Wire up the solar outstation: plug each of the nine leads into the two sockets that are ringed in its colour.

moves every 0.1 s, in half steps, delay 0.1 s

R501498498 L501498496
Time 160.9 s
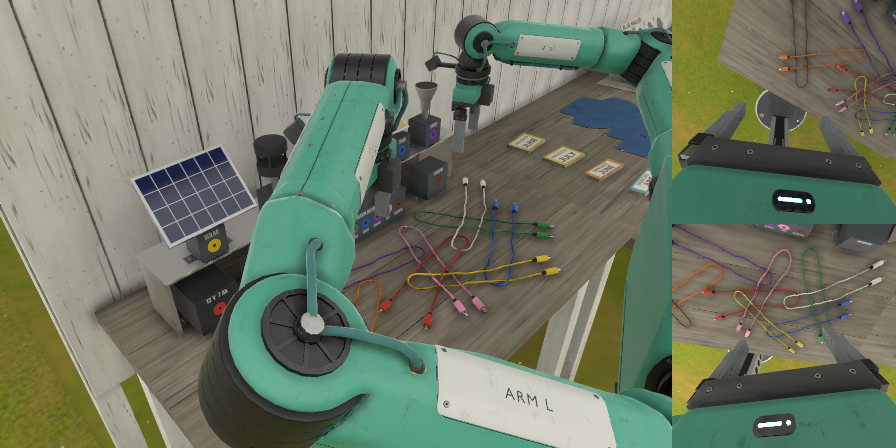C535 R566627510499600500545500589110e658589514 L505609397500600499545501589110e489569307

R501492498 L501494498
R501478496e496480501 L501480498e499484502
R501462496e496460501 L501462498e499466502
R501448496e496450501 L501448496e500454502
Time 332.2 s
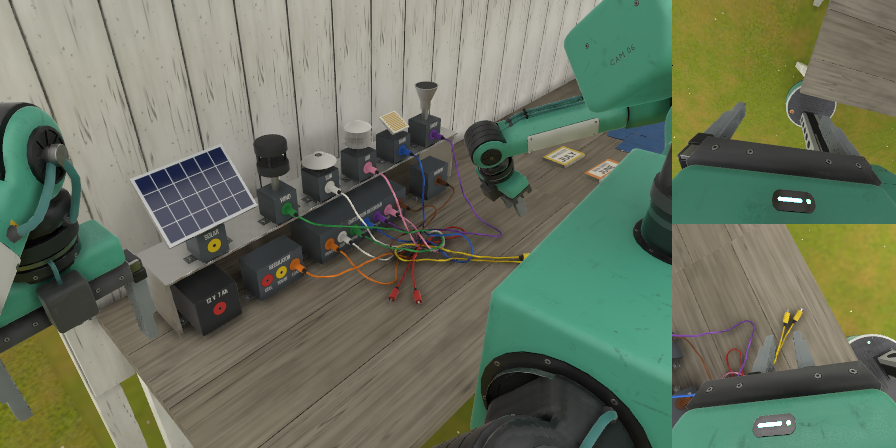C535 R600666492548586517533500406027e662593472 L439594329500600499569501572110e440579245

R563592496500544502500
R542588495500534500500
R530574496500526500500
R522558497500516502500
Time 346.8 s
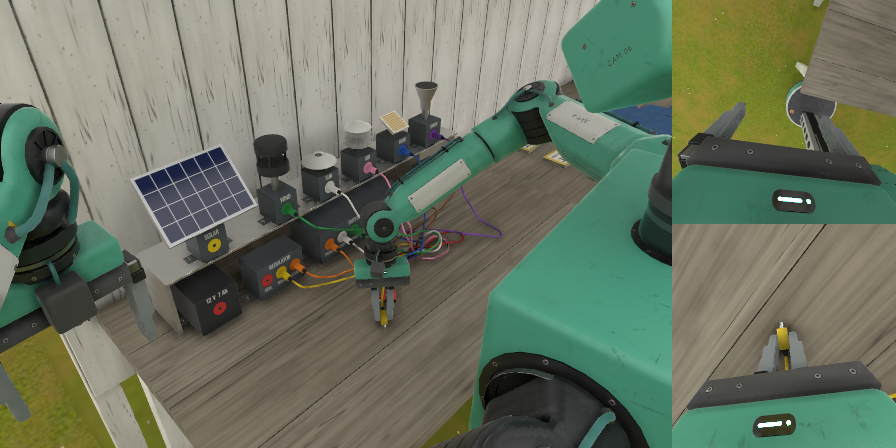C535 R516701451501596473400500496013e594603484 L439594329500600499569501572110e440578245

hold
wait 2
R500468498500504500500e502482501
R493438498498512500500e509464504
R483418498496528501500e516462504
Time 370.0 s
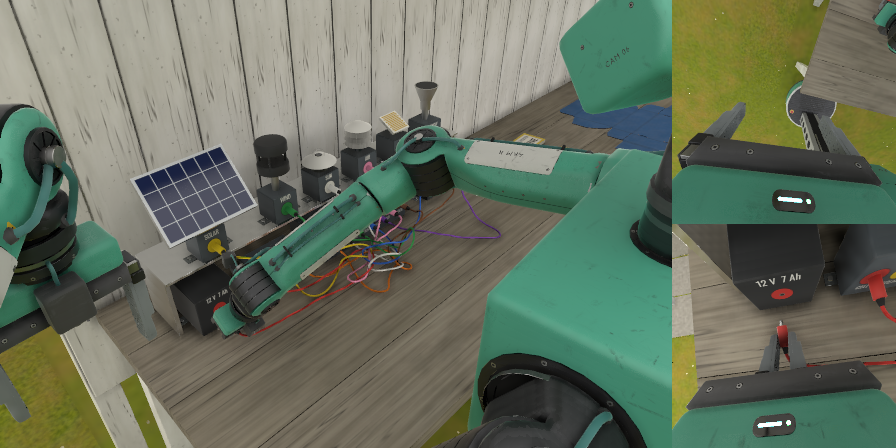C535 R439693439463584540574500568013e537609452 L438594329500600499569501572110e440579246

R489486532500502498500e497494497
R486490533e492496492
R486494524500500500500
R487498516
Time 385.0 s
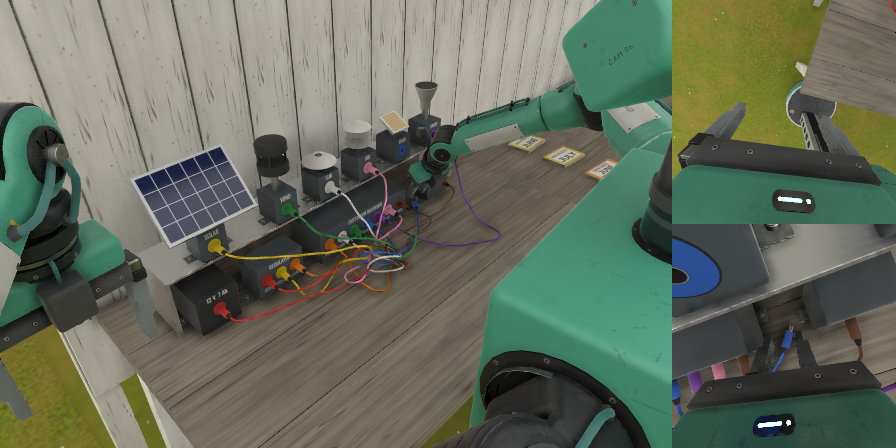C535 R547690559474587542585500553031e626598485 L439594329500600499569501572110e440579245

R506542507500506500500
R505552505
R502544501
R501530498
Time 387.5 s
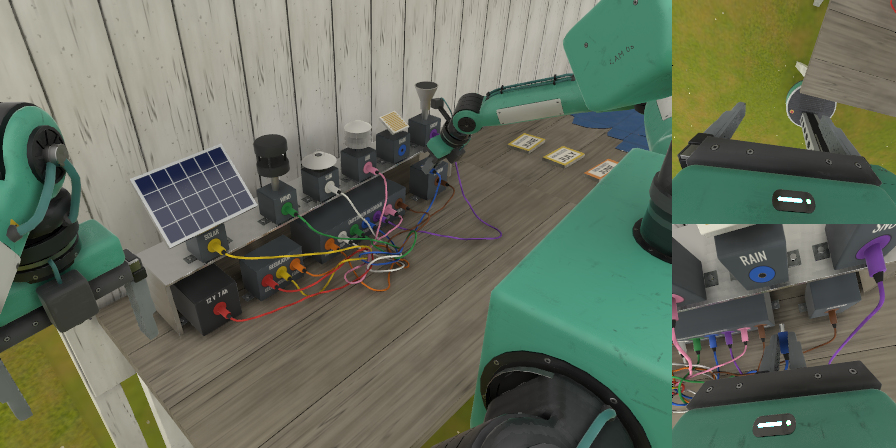C535 R551663547466585539575500566013e646589480 L439594329500600499569501572110e440579245

R468472510500496500500
R477486516
R486494512
R495496505
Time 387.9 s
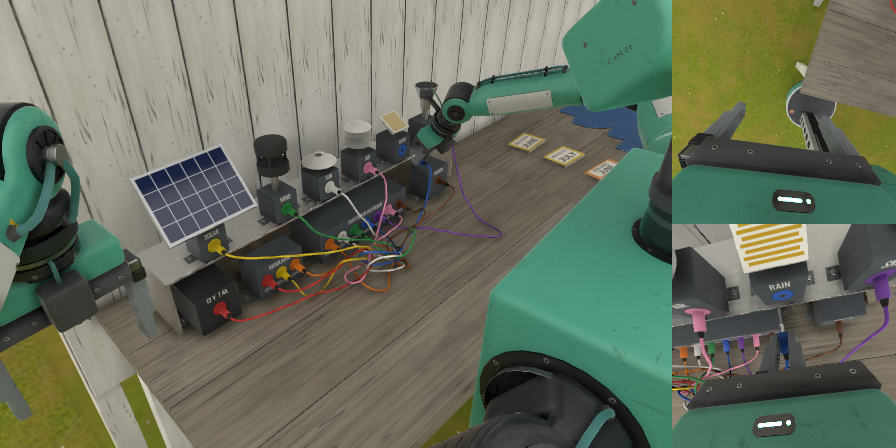C535 R546660550465585538574500567013e642588481 L439594329500600499569501572110e440579245

R499496502
hold
hold
hold
hold
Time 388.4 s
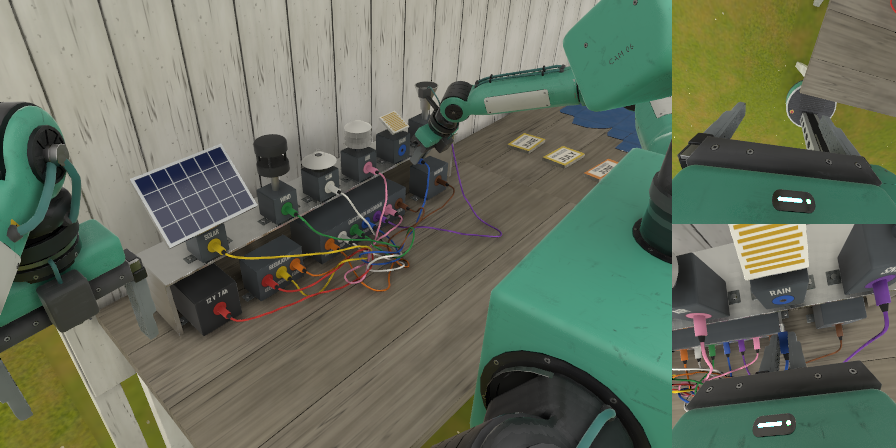C535 R545660550465585539574500567013e641588482 L439594329500600499569501572110e440579245

R496492516
R491488531500498502500e473494507
R487490530
R485496522502500500500
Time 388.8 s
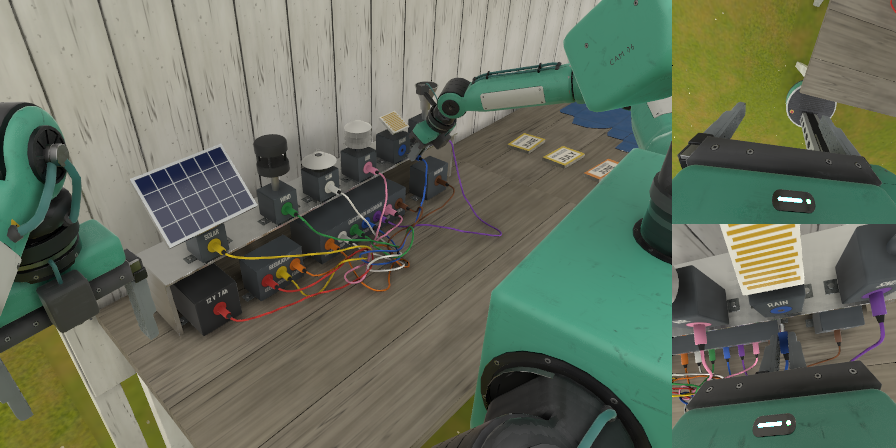C535 R544659555464585538574501568013e637587483 L439594329500600499569501572110e440579245

R485496514
R488496511
R489498513503500503500
R487500516505500505500
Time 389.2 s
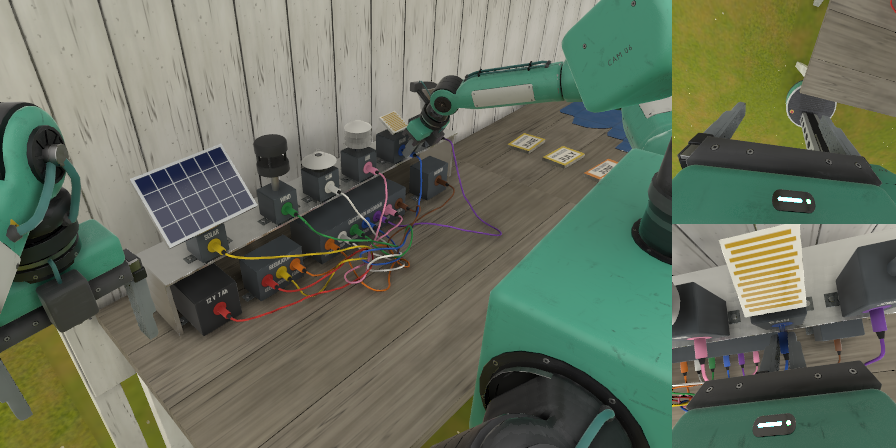C535 R541659559464585539574500567013e633588484 L439594329500600499569501572110e440579245

R487498514497500497500
R486498516489500490500
R484498517500500500500
R486500516516500513500
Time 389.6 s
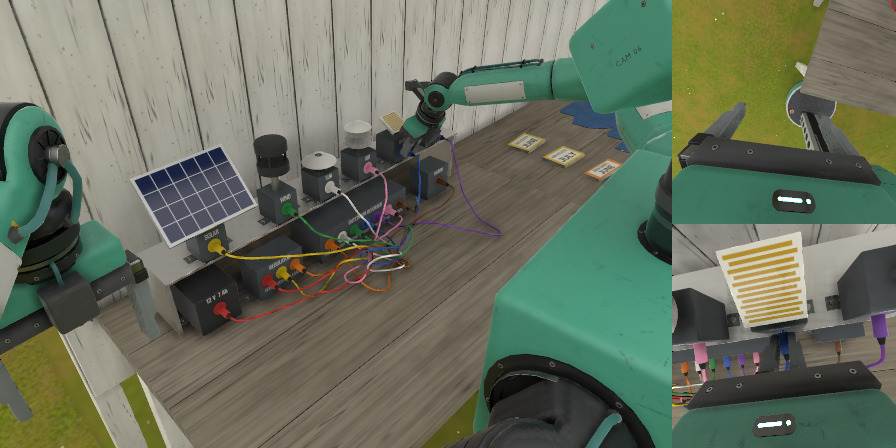C535 R539659560467587536574500567013e628588485 L439594329500600499569501572110e440579246

R491498513511500510500
R494498510500500500500
R499498502500500500500e492494502
R503496495508500506500e514492498
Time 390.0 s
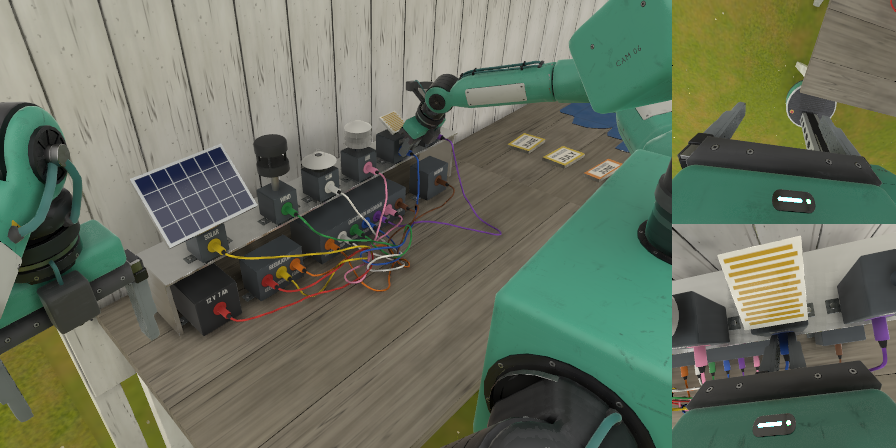C535 R539659560465586538574500567013e629588484 L439594329500600499569501572110e440579246

hold
R503496495
hold
hold
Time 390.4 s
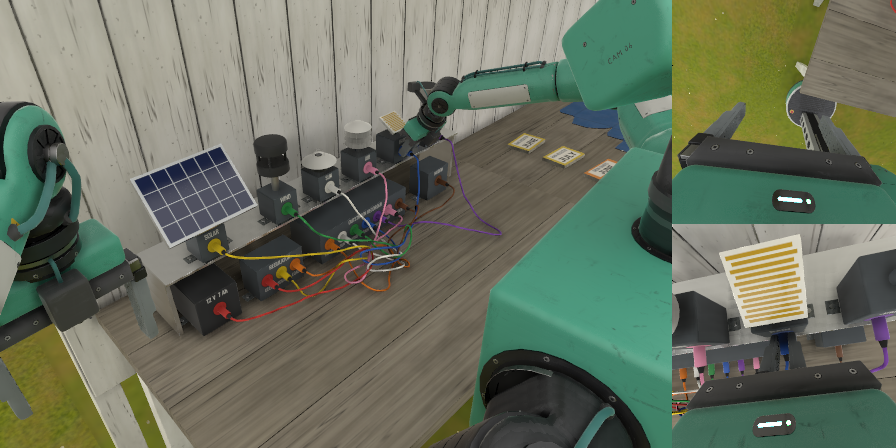C535 R539659560463584541574500567013e631587484 L439594329500600499569501572110e440579245

R503496495500500502511
hold
R503496495
hold
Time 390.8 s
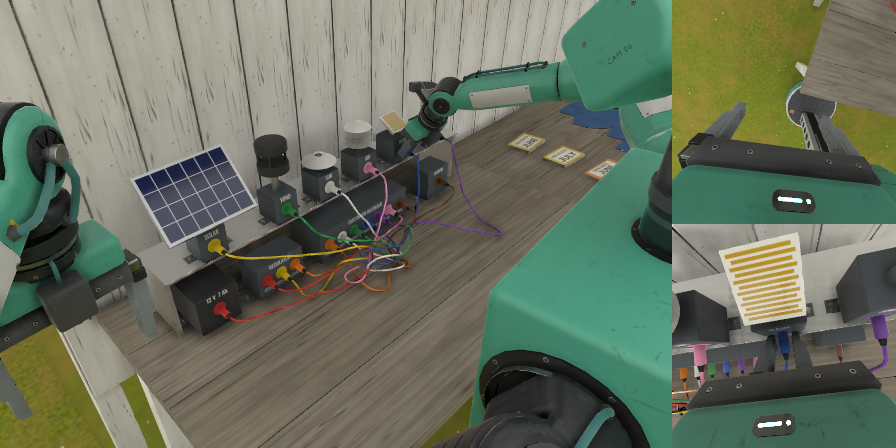C535 R540659560463583541574500567024e632587484 L439594329500600499569501572110e440579245

R503496495
R517480479
R535464460
R555454441
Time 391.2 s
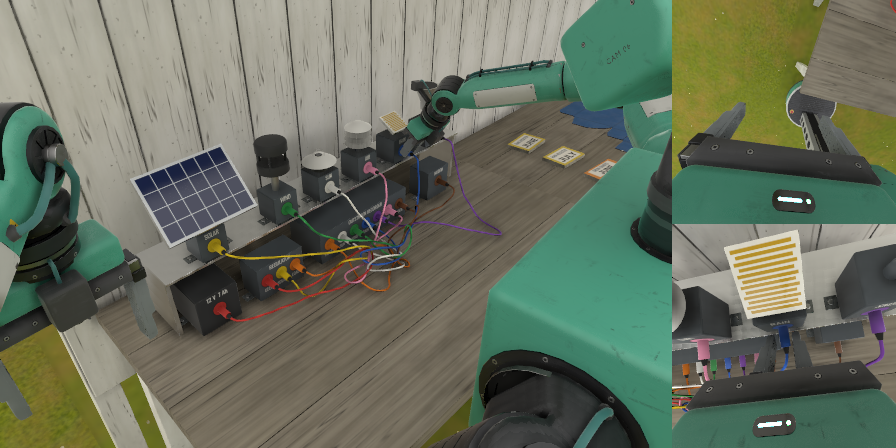C535 R543655556463583541574500567024e638586482 L438594329500600499569501572110e440579245

R568452427
R580456416
R584460410
R581466411
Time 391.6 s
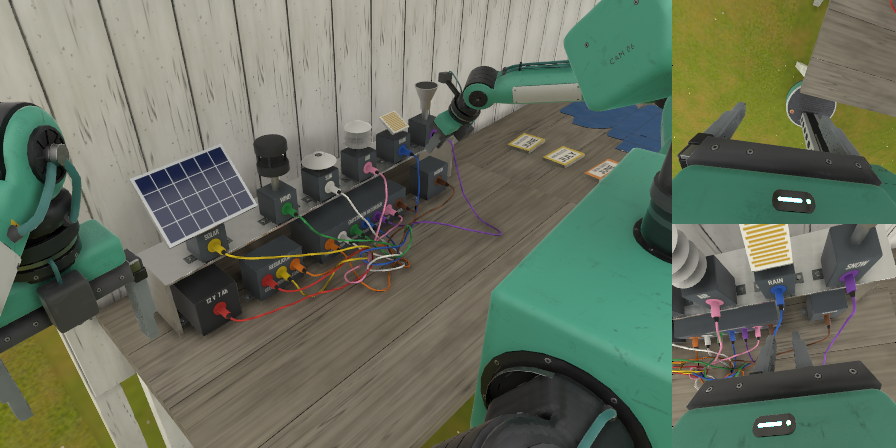C535 R559646539462583541574500567024e661588473 L439594329500600499569501572110e440579245

R574472417
R563480430
R550484446
R529490468
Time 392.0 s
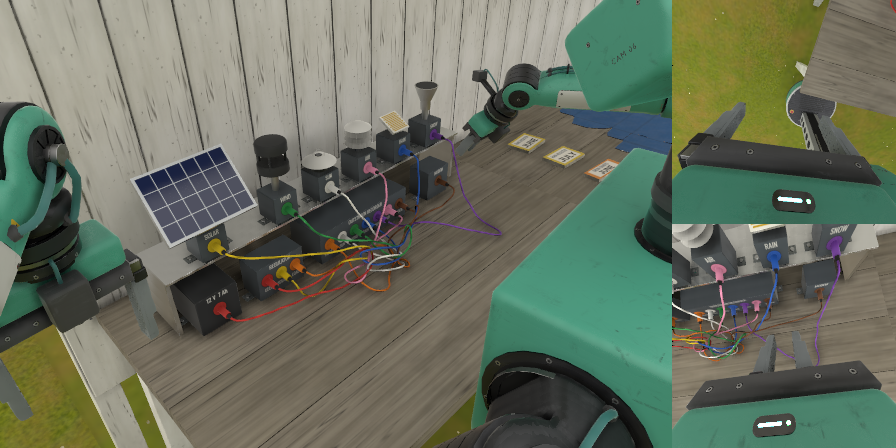C535 R572642524462583541574500567024e677595462 L439594329500600499569501572110e440579246

hold
hold
hold
hold
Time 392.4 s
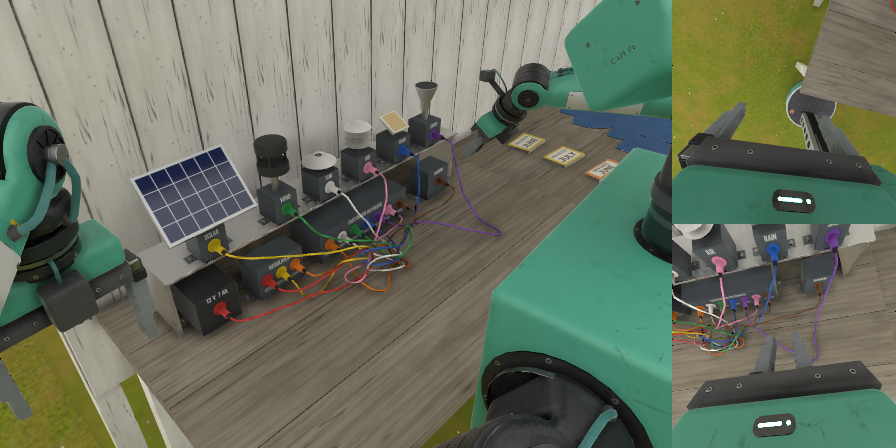C535 R573641523463583541574500567024e678595461 L439594329500600499569501572110e440579246

hold
hold
hold
hold
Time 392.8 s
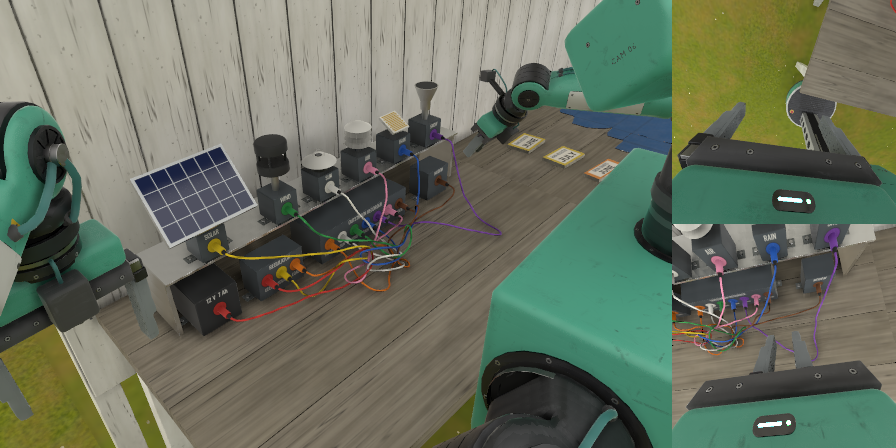C535 R573641523463583541574500567024e678595461 L439594329500600499569501572110e440579246

hold
hold
hold
hold
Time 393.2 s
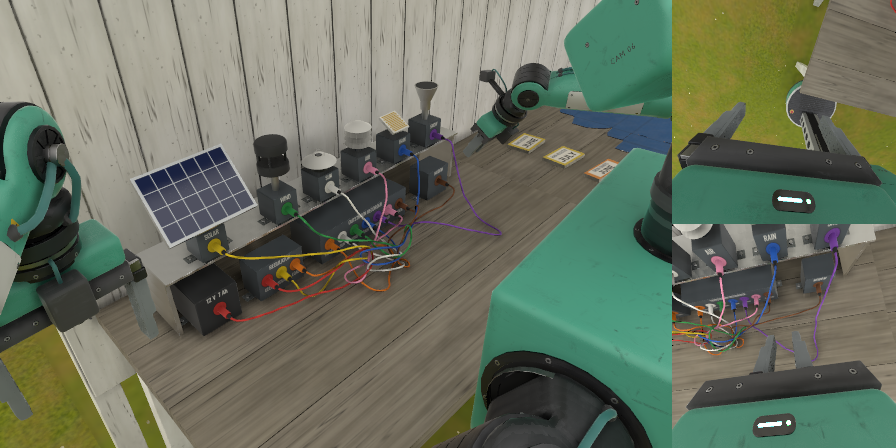C535 R573641523463583541574500567024e678595461 L439594329500600499569501572110e440579246

hold
hold
hold
hold
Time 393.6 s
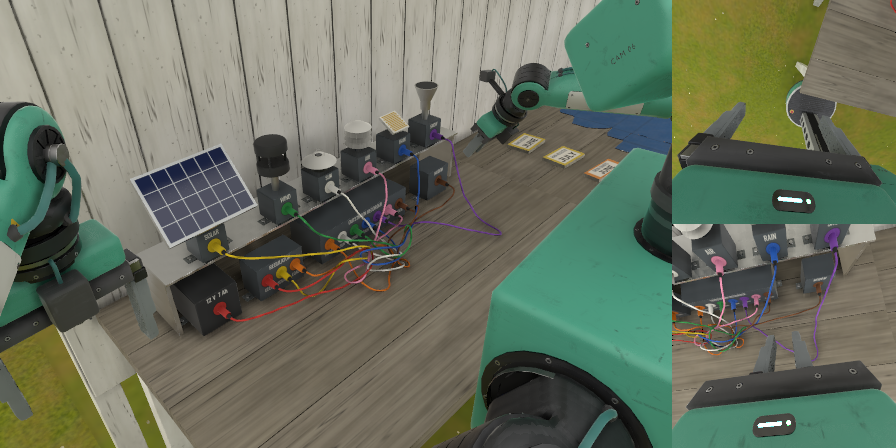C535 R573641523463583541574500567024e678595461 L439594329500600499569501572110e440579246

done
